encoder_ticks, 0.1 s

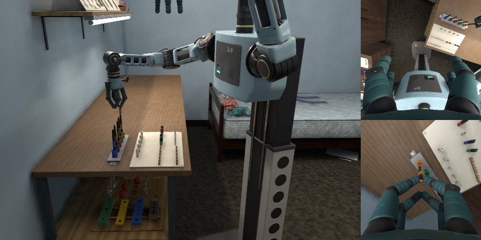R joints 47 62 -42 87 -107 97 69, 488 -407 186, -2 3 -100, -60 80 4, 4, tips 18 -9 131, 19 11 130, -19 7 130, -19 -4 130. L joints 162 6 -120 67 -19 107 -37, 348 17 620, 0 0 -100, 0 -100 0, 112, tips 19 66 131, 19 -66 131, -19 -66 131, -19 66 131. Torso joints 787. Base. Camera 635 983 614, -30 -89 -35, -95 32 0
2582,2749,1567,3032,825,3156,2832,4,18,-9,131,19,11,130,-19,7,130,-19,-4,130,3893,2111,687,2814,1831,3271,1626,112,19,66,131,19,-66,131,-19,-66,131,-19,66,131,787,0,0,2048

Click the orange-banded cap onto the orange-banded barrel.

2558,2741,1558,3013,817,3120,2821,0,18,7,123,19,-14,116,-19,-17,117,-19,20,115,3893,2111,687,2814,1831,3271,1626,112,19,66,131,19,-66,131,-19,-66,131,-19,66,131,787,0,0,2048
